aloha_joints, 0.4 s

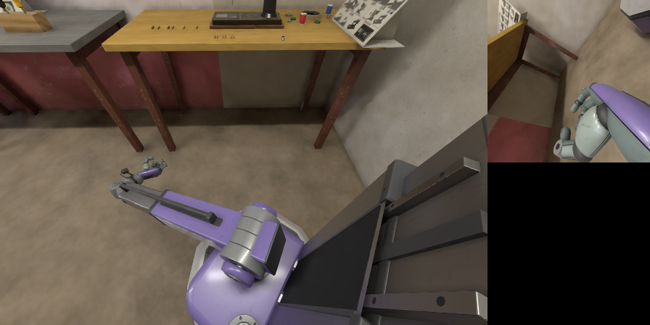R joints -10 70 215 -78 -94 -141, 725 -116 372, 60 -80 4, -75 -57 -34, 13, tips 17 25 104, 17 70 105, 6 36 86, -8 31 78, -18 32 70. Torso joints 130. Base. Head -55 52. Camera -1 109 1103, 35 -50 -79, -82 -58 0
[-0.171, 1.217, 0.215, -1.357, -1.643, -2.464, 0.14, 0.017, 0.025, 0.104, 0.017, 0.070, 0.105, 0.006, 0.036, 0.086, -0.008, 0.031, 0.078, -0.018, 0.032, 0.070, 0.130, 0.000, 0.000, 0.000, -0.958, 0.908]

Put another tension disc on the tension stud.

[-0.170, 1.223, 0.213, -1.357, -1.644, -2.470, 0.14, 0.017, 0.025, 0.104, 0.017, 0.070, 0.105, 0.006, 0.036, 0.086, -0.008, 0.032, 0.077, -0.018, 0.032, 0.070, 0.082, 0.000, 0.000, 0.000, -0.958, 0.908]
